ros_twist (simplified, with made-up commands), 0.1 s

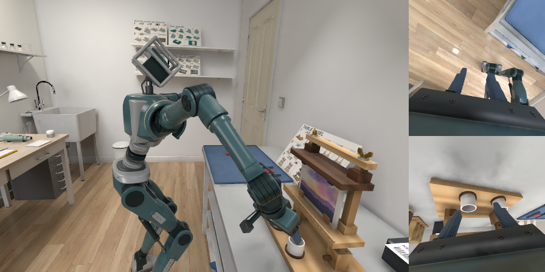R 248 -727 96, 56 7 -82, -13 99 0, 73. L 329 333 166, -1 0 -100, 0 -100 0, 46. Base. Camera -189 -1058 514, 43 86 -28, 90 -44 3

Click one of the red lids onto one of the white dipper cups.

right_twist: {linear: {x: -0.055, y: 0.196, z: 0.017}, angular: {x: -0.01, y: 0.20, z: 0.11}}
right_gripper: {position: 0.073}
left_twist: {linear: {x: 0.000, y: 0.000, z: 0.000}, angular: {x: 0.00, y: 0.00, z: 0.00}}
left_gripper: {position: 0.046}
cmd_vel: {linear: {x: 0.000, y: 0.000}, angular: {z: 0.00}}
